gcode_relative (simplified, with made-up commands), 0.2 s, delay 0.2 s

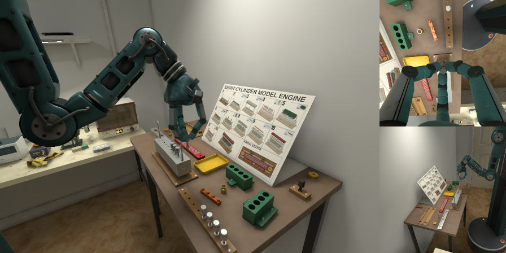R 283 -227 198, 0 -1 -100, -26 96 -1, 10, tips 0 -13 152, 13 7 152, -11 6 152. Base. Camera -116 -415 395, 85 38 -37, 38 -92 -7

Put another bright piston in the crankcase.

G91 G1 X26.2 Y36.2 Z14.1 A-0.3 B-0.3 C2.0 S0.0
